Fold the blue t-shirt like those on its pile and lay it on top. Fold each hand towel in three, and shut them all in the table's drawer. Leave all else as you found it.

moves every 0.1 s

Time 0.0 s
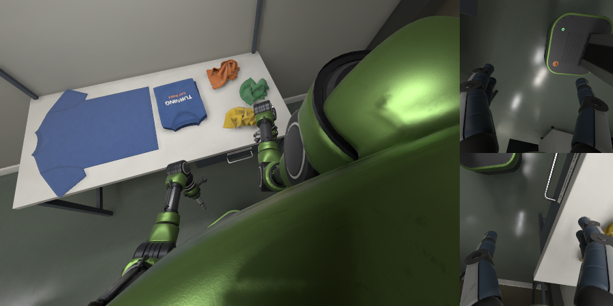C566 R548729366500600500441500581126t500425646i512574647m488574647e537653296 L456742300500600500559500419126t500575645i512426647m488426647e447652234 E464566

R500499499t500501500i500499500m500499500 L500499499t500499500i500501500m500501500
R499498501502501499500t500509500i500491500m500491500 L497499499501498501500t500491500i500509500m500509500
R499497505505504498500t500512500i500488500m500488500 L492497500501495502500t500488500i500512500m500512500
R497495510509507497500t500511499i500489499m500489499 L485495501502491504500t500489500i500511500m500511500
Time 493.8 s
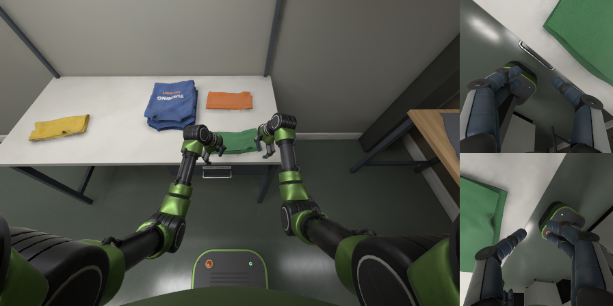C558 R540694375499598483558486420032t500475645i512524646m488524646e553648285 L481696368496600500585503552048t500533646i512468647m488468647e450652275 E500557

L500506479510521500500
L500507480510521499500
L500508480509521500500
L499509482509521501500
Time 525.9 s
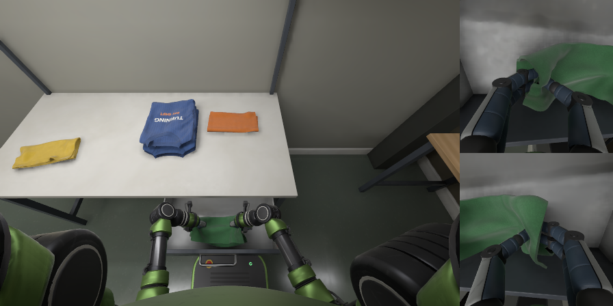C558 R512736298489599500599511500005t500485644i512507646m488507646e563653221 L460736298511599500599489500002t500515643i512497646m488494646e448653217 E500557

R500532506 L500532507
R501528507 L500528507
R500521507 L500521507
R500515506 L500515505
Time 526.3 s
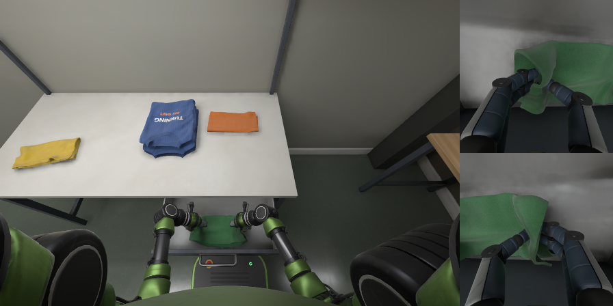C558 R512745300489599500599511500005t500485644i512507646m488507646e561655226 L460745300511599500599489500002t500515643i512497646m488494646e447654223 E500557

R500508504 L500508504
hold
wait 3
R500500499t500526486i500478489m500479489 Lt500476488i500520489m500521489
R500501499t500514493i500491495m500492495 L500501499t500487494i500507495m500508495
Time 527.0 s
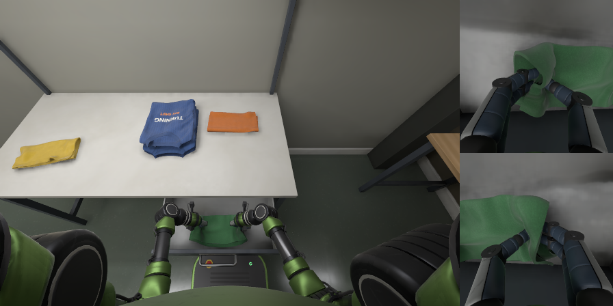C558 R512746301489599500599511500005t500485644i512507646m488507646e560655227 L460746301510599500599490500002t500515643i512497646m488494646e447655224 E500557

R500502499t500490501i500517501m500517501 L500502499t500511501i500480501m500483501
R500502500t500472502i500532501m500532501 Lt500528502i500461501m500467501
Rt500469501i500531500m500530500 L500501500t500532502i500462501m500469501
Ri500524499m500525499 Lm500475499
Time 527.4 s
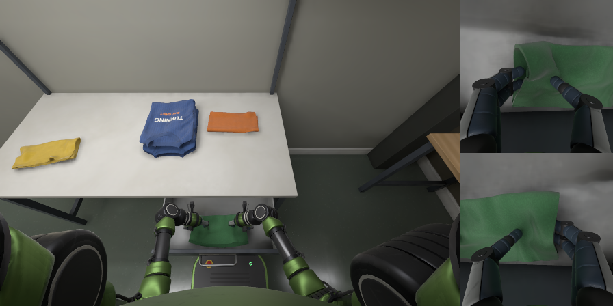C558 R512747301489599500599511500053t500463646i512533648m488532648e560655228 L460747301511599500599489500053t500537646i512466648m488468648e447655225 E500557

Rt500492499i500512499m500512499 Lt500509500m500488499
Ri500505500 Lt500502500i500497499
R501500499i500501500 L499500500i500499500m500499500
R503500499 L498500500
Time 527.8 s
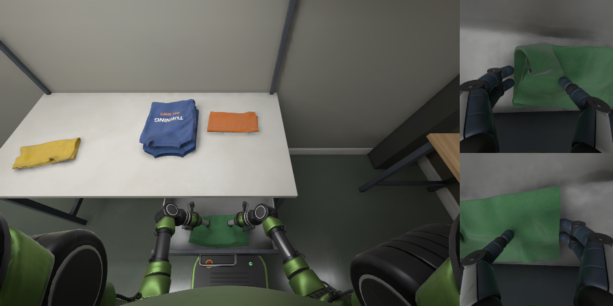C558 R512747301489599500599511500072t500455645i512544647m488544647e560655228 L460747301511599500599489500072t500546645i512456646m488456647e447655225 E500557

R504500499 L496500499
R504499500 L496500499
R504499500 L496500499
R504500499 L496500500
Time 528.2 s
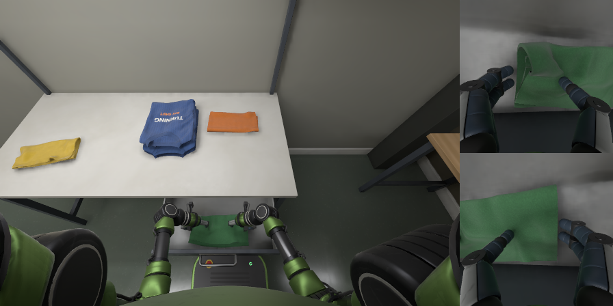C558 R513747301489599500599511500072t500455645i512544647m488544647e560655227 L458747301511599500599489500073t500546645i512456647m488456647e447655225 E500557

R504500499 L496499500
R504500499 L496499500
R504500500 L496499500
R504500499 L496500500
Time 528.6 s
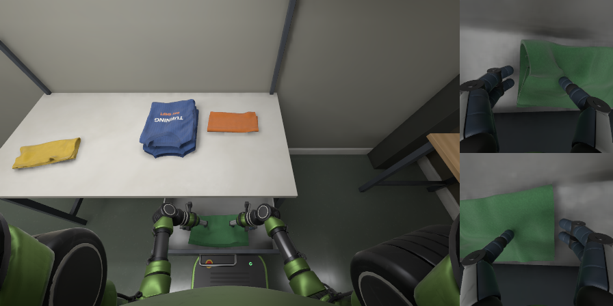C558 R515747301489599500599511500072t500455645i512544647m488544647e560655227 L457747301511599500599489500073t500546645i512456647m488456647e448655225 E500557

R504500499 L497500499
R504500499 L497500499
R504499500 L496500499
R504499500 L496499500
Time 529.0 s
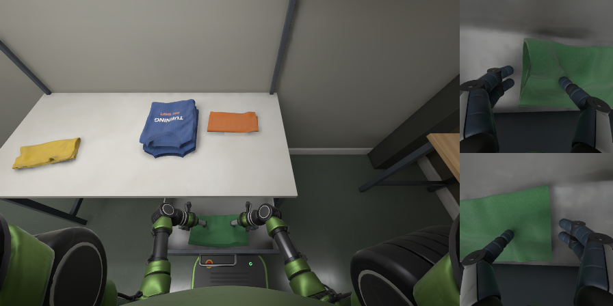C558 R516747301489599500599511500072t500455645i512544647m488544647e559655226 L456747301511599500599489500073t500546645i512456647m488456647e448655226 E500557

R504499500 L496499500
R504500499 L496500500
R504500499 L496500499
R504500499 L496500499
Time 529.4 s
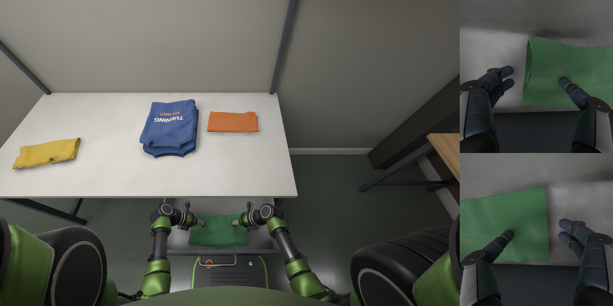C558 R517747301489599500599511500072t500455645i512544647m488544647e559655226 L454747301511599500599489500073t500546645i512456647m488456647e449655226 E500557

R504500500 L496500499
R504500500 L496500500
R504500500 L496500500
R504499500 L496499500
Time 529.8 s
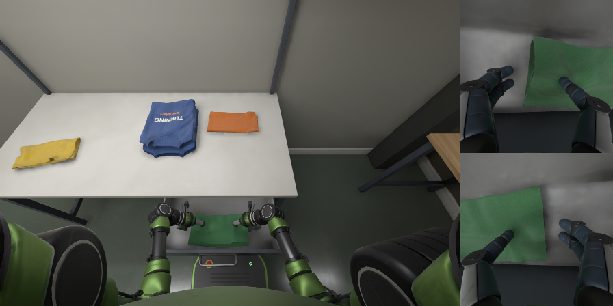C558 R519747301489599500599511500072t500455645i512544647m488544647e559655225 L453747301511599500599489500073t500546645i512456647m488456647e449655227 E500557

R504499499 L496499499
R504499499
L498500499
R501500500
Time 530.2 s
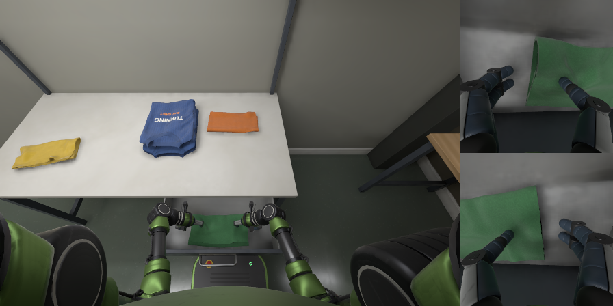C558 R520747301489599500599511500072t500455645i512544647m488544647e558655225 L452747301511599500599489500073t500546645i512456647m488456647e449655227 E500557

hold
hold
hold
R500490499t500505500i500496500m500496500 L500490499t500496500i500504500m500504500
R500479498t500512500i500488500m500488500 L500479498t500488500i500512500m500512500
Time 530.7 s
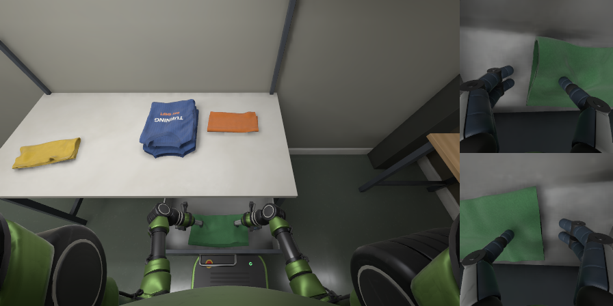C558 R520747301489599500599511500071t500456645i512543647m488543647e558655225 L452747301510599500599490500071t500545645i512457647m488457647e449655226 E500557

R501464497t500512500i500488500m500488500 L500464497t500488500i500512500m500512500
R501454496t500504500i500497500m500497500 L501454497t500496500i500503500m500503500
R503447496t500514497i500490498m500490498 L503447497t500487497i500510498m500510498
R504444497t500504499i500496499m500497499 L505444497t500497500i500503500m500503500
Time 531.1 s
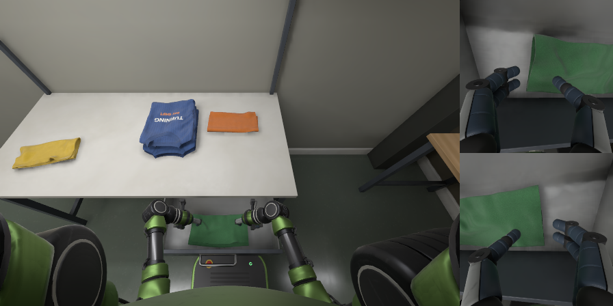C558 R520733300489599500599511500048t500468645i512533646m488533646e559653219 L452733300510599500599490500049t500533645i512467646m488467646e451654221 E500557

R505443498t500512497i500489498m500489498 L506443497t500488497i500510498m500510498
R506444499t500496502i500502501m500501501 L507443499t500503502i500499501m500499501
R507445503t500495502i500503501 L508445503
R508447510 L510447510t500506502i500496501m500496501
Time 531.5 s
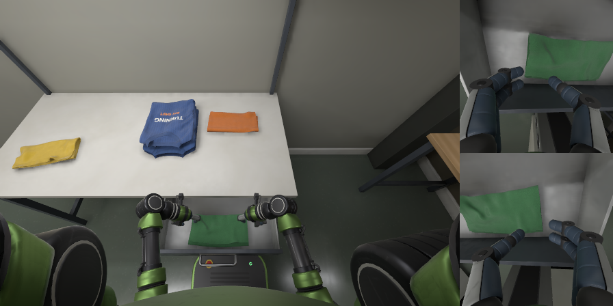C558 R522714300489599501599511500041t500471645i512529646m488529646e559652215 L454714300510599500599490500042t500530645i512471647m488471646e451652217 E500557

R509454522 L511454522
R510462534 L512461534
R511470544 L513469544
R511474549 L514474549
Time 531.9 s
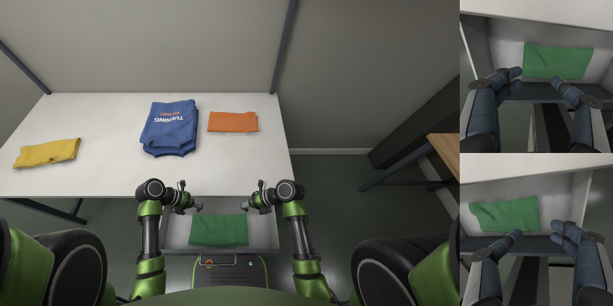C557 R526699310489599501599511500045t500468645i512531646m488530646e556655224 L458699310510599500599490500046t500532646i512469647m488469647e447655225 E500557

R511477551 L514477551
R511478551 L513478551
R511481551 L512481551
R510483552 L511483552
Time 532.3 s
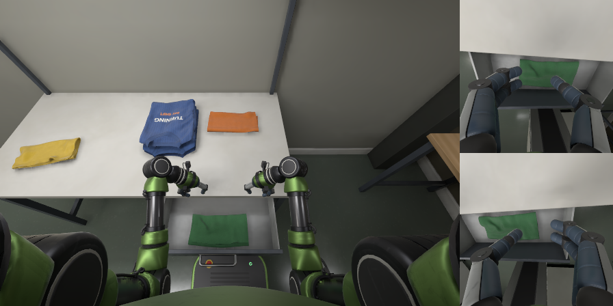C558 R529692327489599500599511500045t500468645i512531646m488530646e554657242 L463692327510599500599490500046t500532646i512469647m488469647e444657243 E500557

R509486553 L510487553
R507489554 L509489554501500500500
R506493555501500499500 L507492554502500500500
R505495555502500499500 L506494555
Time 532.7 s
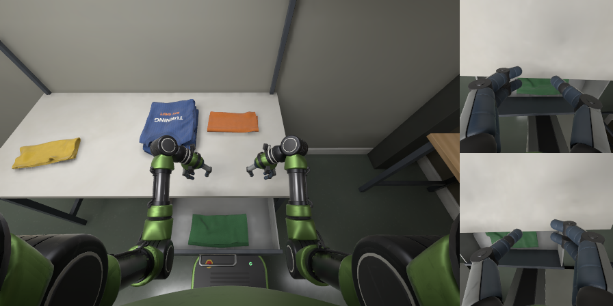C558 R532688345489599500599511500045t500468645i512531646m488530646e554656261 L466688345510599500599490500046t500532646i512469647m488469647e444656261 E500557

R504496555 L505496555502500500500
R504497555502501500500 L505498555502500500500
R504498555502501500500 L505498555
R504498555 L505498556502500500500
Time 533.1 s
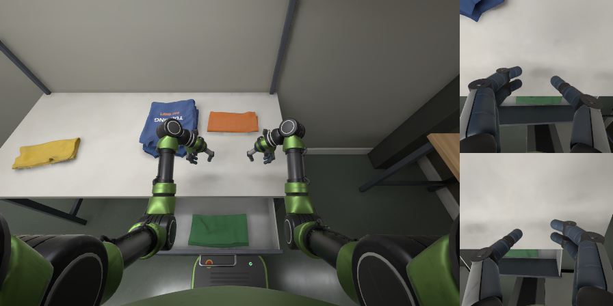C558 R534688364490599501599510500045t500468645i512531646m488530646e555651278 L468688364510599501599490499046t500532646i512469647m488469647e444651279 E500557

R504498555502500500500 L505498556502500500500
R504498555502500500500 L504498555
R504498555503500500500 L504498555502500500500
R504498555 L504498555503500500500
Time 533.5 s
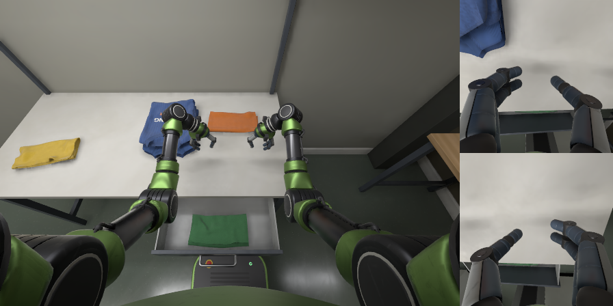C558 R535688383490599503599510500045t500468645i512531646m488530646e556642295 L469688383510599502599490499046t500532646i512469647m488469647e445642296 E500557

R503498555502500499500 L504498555
R503498553502500499500 L504498553
R503498545 L504498546502500501500
R503498535 L503498535
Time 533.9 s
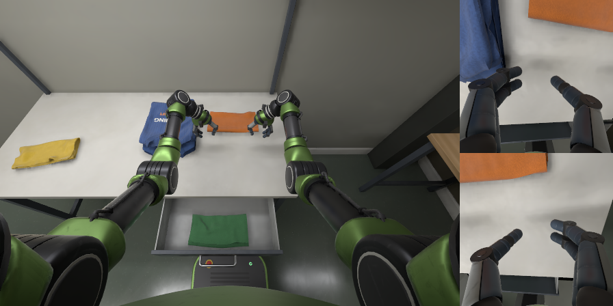C558 R536688401491599504600509500045t500468645i512531646m488530646e556628312 L471688401510599504600490499046t500532646i512469647m488469647e446628313 E500557

R502497520 L502498520
hold
hold
hold
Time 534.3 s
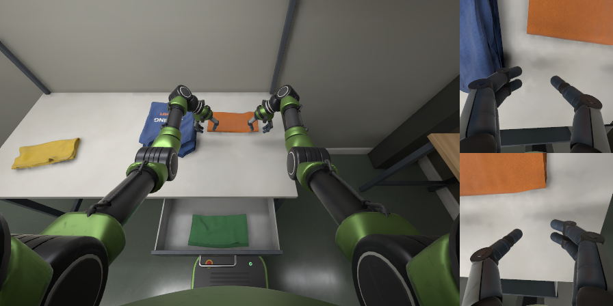C558 R537687406491599504600509500045t500468645i512531646m488530646e557622317 L471687407509599505600491499046t500532646i512469647m488469647e446622318 E500557

hold
hold
B503500500
B510500500
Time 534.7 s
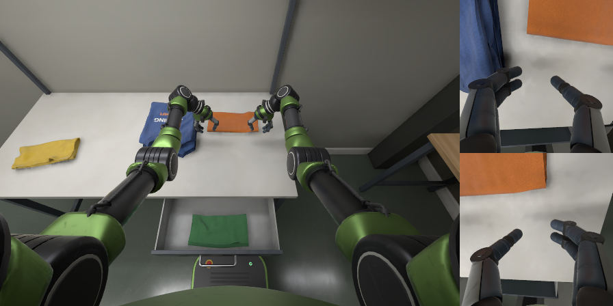C558 R537687407491599505600509500045t500468645i512531646m488530646e557622318 L471687407509599505600491499046t500532646i512469647m488469647e446622318 E500557

B520499500
B529499501
B537499501
B542499500
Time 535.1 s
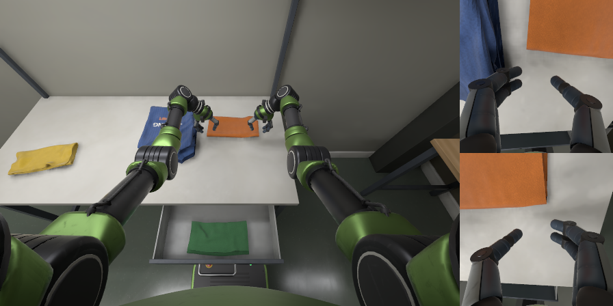C558 R537687407491599505600509500045t500468645i512531646m488530646e557621319 L471687408509599505600491499046t500532646i512469647m488469647e446621320 E500557

B545498500
B543498501
B539499501
B533499500
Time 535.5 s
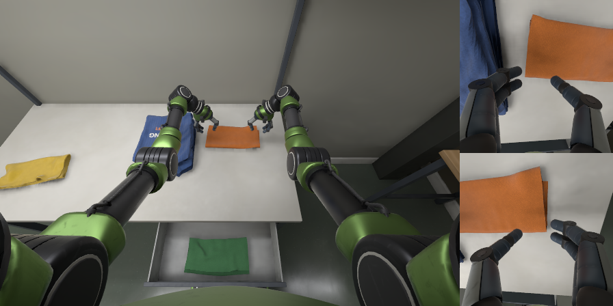C558 R537688406491599505600509500045t500468645i512531646m488530646e556622316 L471688406509599505600491499046t500532646i512469647m488469647e446622317 E500557

R499497496501500500500 B525499500
B515499501
hold
hold
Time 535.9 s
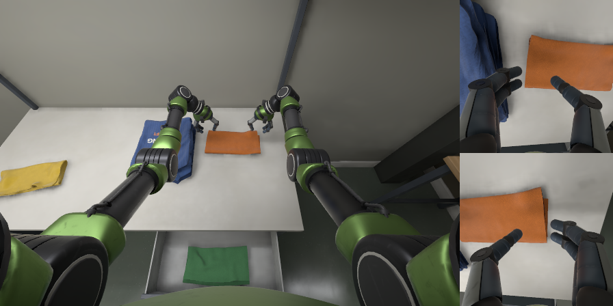C558 R537688405491599505600509500045t500468645i512531646m488530646e557623315 L471688406509599505600491499046t500532646i512469647m488469647e446623316 E500557

hold
R500499498
hold
hold
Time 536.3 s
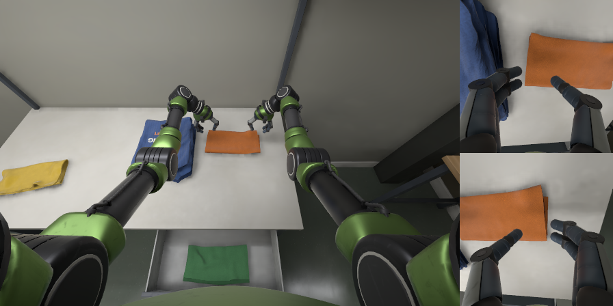C558 R537687407491599505600509500045t500468645i512531646m488530646e557622318 L471687407509599505600491499046t500532646i512469647m488469647e446622319 E500557

hold
hold
hold
hold
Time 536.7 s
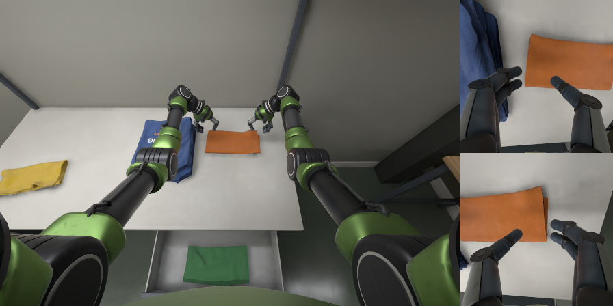C558 R537687406491599505600509500045t500468645i512531646m488530646e557622317 L471687407509599505600491499046t500532646i512469647m488469647e446622318 E500557

hold
hold
hold
R500502498e500500503 L500503498e500500503
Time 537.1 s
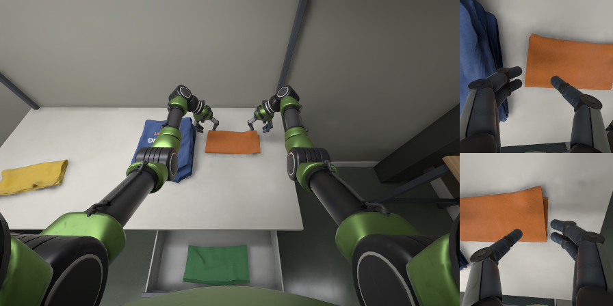C558 R537687406491599505600509500045t500468645i512531646m488530646e557622317 L471688407509599505600491499046t500532646i512469647m488469647e446622318 E500557

R500510498e500508503 L500510498e500508503
R500520498e500516503 L500520498e500516503
R500528498e500521504 L500527498e500521504
R500531499e500521504 L500531499e500521504
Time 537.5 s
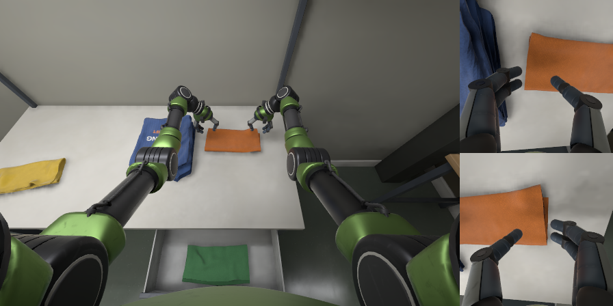C558 R537688407491599505600509500045t500468645i512531646m488530646e557622318 L471688407509599505600491499046t500532646i512469647m488469647e446622318 E500557

R500529499e500522504 L500529499e500521504
R500525499e500523503 L500526498e500523503
R500518498e500524502 L500518498e500524502
R500510498
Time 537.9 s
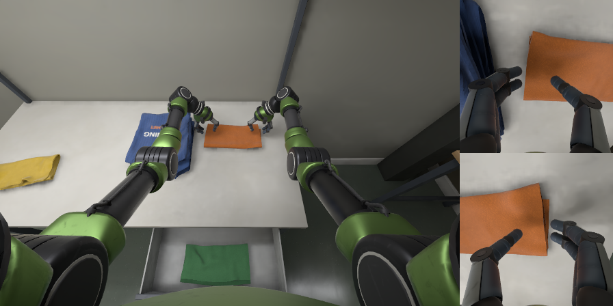C558 R537688407491599505600509500045t500468645i512531646m488530646e557622317 L471689407509599505600491499046t500532646i512469647m488469647e446622318 E500557

L500503498
hold
hold
R498506496499501500500 L501506497499501500500
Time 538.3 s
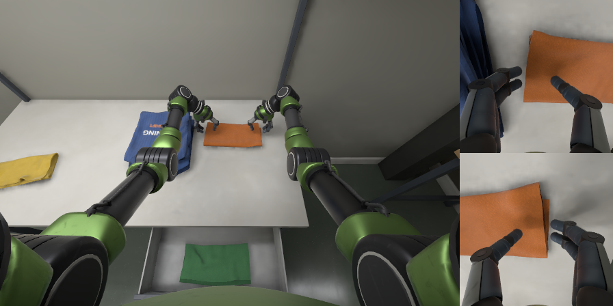C558 R537687407491599505600509500045t500468645i512531646m488530646e557622317 L471688407509599505600491499046t500532646i512469647m488469647e446622318 E500557

R497512495498502500500 L502513496
R497517496 L503518496499502500500
R499518497 L502518497
R500514498 L501513498
